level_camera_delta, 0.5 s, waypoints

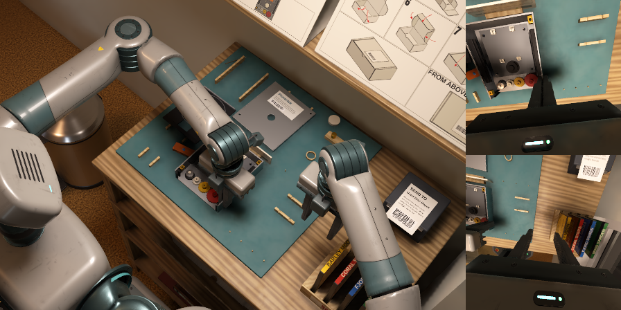R 218 1146 512, 0 100 0, 75 0 -66, 56. L 22 1293 636, 0 100 0, 75 0 -66, 3. Base. Camera 1331, 3 86 51, 100 -3 0

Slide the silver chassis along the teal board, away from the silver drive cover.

R500500500 L484499470500501500498 B500500500
